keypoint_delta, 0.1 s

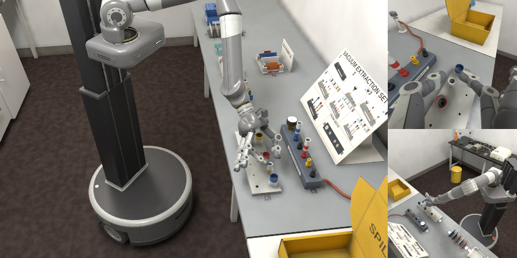R 246 903 858, 42 55 -72, -85 -2 -52, 28, tips 0 -27 175, 30 125 157, 0 25 178, -30 125 157. Base. Camera 1006, -2 67 75, 100 3 0

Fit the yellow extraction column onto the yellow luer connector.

R500505500503501502495501498t500500500i500500500m500501500r500500500 B500500500
